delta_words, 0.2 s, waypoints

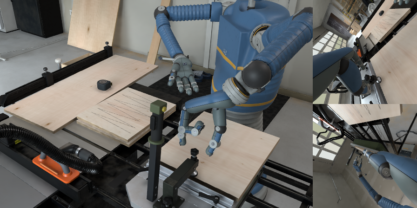R 130 634 1537, -2 -76 -65, 13 64 -76, 43, tips 93 165 119, 46 224 161, 8 245 162, -30 231 155. L 141 672 890, -18 94 -29, 85 0 -53, 47, tips 26 -25 198, 27 -125 200, 10 -70 119, -18 -65 106. Camera 962, 0 50 87, 100 -1 0

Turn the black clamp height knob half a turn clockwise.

R away 1 tipaway 0 close 1t500500500i501504494m500500500r500500500 L right 7 up 32 away 14 ccw 3 close 1t501500501m500500500r500500500
